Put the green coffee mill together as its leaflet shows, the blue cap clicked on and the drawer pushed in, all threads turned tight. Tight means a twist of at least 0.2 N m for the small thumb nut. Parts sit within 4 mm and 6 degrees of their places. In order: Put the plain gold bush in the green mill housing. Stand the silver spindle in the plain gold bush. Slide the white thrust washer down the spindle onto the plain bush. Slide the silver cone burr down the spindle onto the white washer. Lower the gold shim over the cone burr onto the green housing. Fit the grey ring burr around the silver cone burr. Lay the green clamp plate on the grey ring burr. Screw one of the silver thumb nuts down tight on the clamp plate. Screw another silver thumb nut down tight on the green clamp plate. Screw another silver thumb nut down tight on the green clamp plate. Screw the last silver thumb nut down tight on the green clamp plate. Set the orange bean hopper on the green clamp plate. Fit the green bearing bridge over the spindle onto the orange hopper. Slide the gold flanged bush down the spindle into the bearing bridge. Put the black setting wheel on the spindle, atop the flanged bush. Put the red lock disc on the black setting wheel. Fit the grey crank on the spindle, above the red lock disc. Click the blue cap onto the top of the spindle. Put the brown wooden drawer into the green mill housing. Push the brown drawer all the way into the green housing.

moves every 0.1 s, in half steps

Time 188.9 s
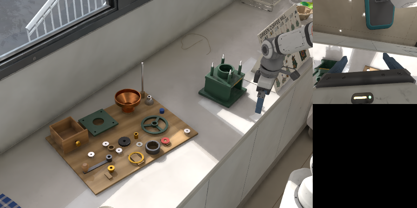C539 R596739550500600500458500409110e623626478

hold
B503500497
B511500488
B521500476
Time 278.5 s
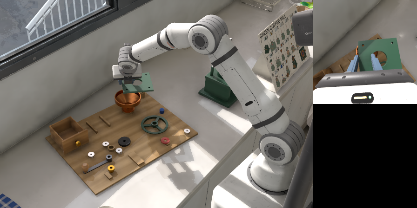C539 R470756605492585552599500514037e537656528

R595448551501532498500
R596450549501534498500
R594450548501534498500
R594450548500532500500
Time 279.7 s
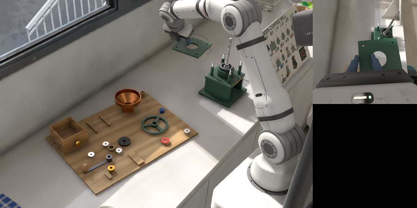C539 R530726636529585544583500444037e561646536

R600472551500524500500
R599478553
R599486553
R599494553
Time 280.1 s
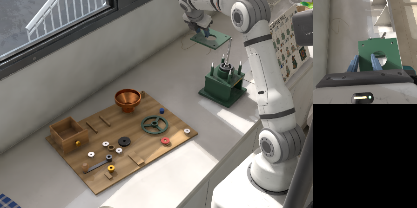C539 R551723647532585542579501438037e569646541

R599502553
R597506552
R581516543
R560526532
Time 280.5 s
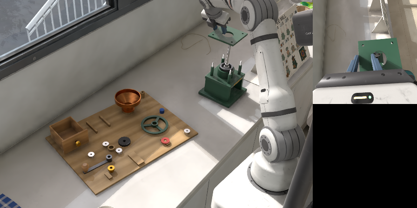C539 R570726657532585542579501438037e577648547

R532546517
R512564504
R499584497
R497598496
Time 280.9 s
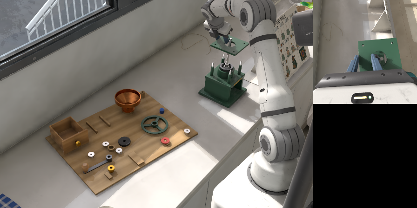C539 R572741658532585542579501438037e577652551

R499594497
R499576497
R499548497
R499528497
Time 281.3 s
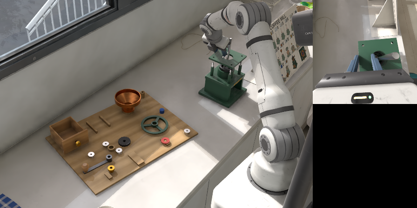C539 R572755658532585542579501438037e576657556

R501514498
R501506498
hold
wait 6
R500500500
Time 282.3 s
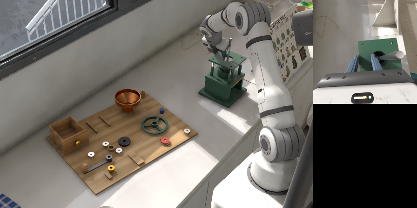C539 R572757658532585542579501438037e575658557

R500506500
R500510500
R498510499499500497500
R499510497
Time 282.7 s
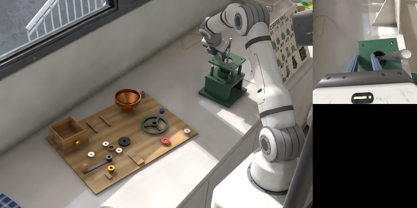C539 R572759658533585542579500438037e575659558

R501510498
R501510498
R500494500
hold
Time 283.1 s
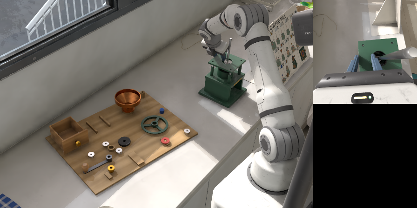C539 R572760658533585542579500438037e575660559

hold
hold
hold
hold
R501500498
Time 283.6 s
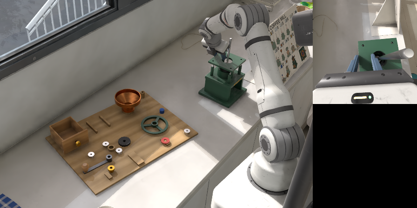C539 R572760658533585542579500438037e575660558

R501502498
R501504498
R501504498
R501506498
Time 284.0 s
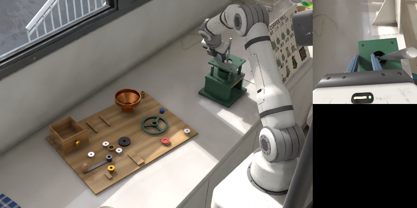C539 R572761658533585542579500438037e575660559

R500506500
R500504500
R498502499
R499504497
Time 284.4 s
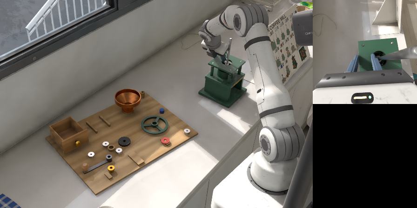C539 R572762658533585542579500438037e575661559

R501504498
R501504498
R500504500
R500506500
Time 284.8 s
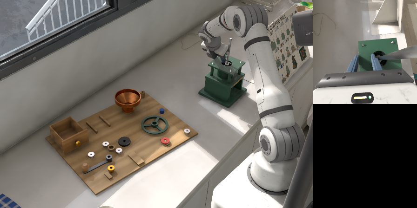C539 R572764658533585542579500438037e574661560

R500506500
R501504498
R499504497
R501504498
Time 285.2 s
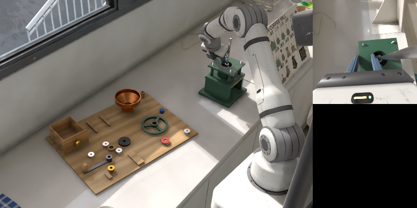C539 R572765658533585542579500438037e574662560

R500506500
R500504500
R501506498
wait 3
R499504497
R498504499
R500504500
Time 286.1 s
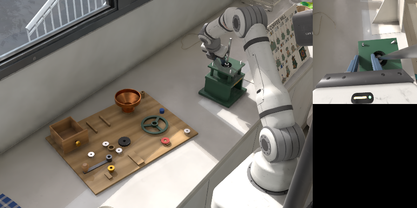C539 R572766658533584542579500438037e574662561

R502504501
hold
R503504499
hold
R504504497
hold
R502504496
R499504497
R497504496
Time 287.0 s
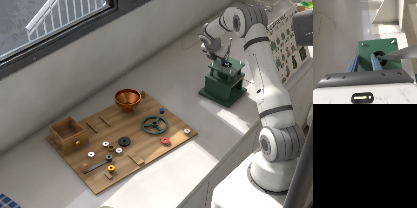C539 R572766658533584542579500438037e574662560

R496504498
R496506500
R495504502
R494504503
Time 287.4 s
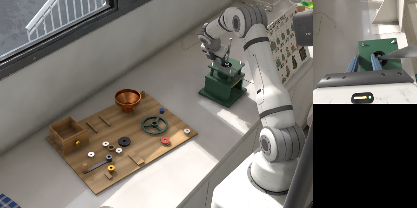C539 R572766658533584542579500438037e574662561

R494504503
R495504504
R497504505
R499504506
R500504509
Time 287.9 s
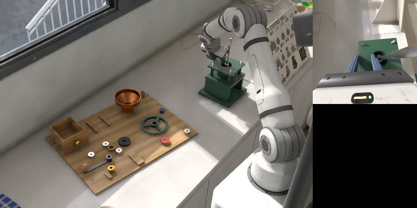C539 R572766658534584542578500438037e574663561

R501504507
R503504506
R503504504500500500500
R504504502500502500500
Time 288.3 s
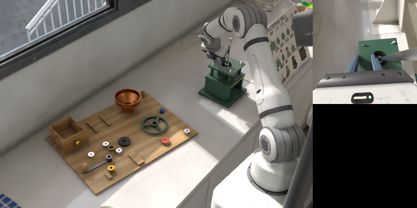C539 R572766659533585542578500438037e574663561

R503502499
hold
R502504496
R501504498500500500500
R503504499
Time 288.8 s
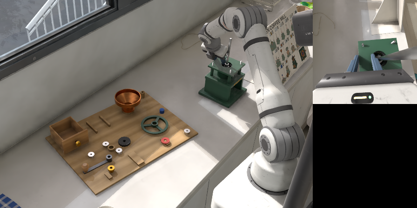C539 R573766659533585542578500438037e574663561

R502504496
hold
R503504495
R501504494
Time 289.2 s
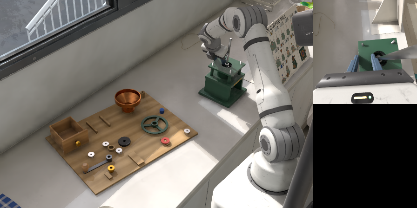C539 R573766658533584542578500438037e574662561

R498504495
hold
R498502495
R497504494
R494504494
R492504494
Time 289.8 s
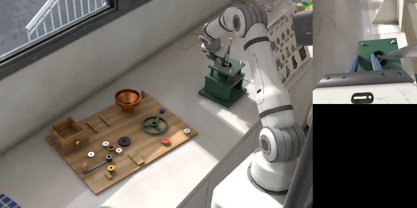C539 R573766658533584542578500438037e574662560

R498498499500500500500
hold
hold
hold
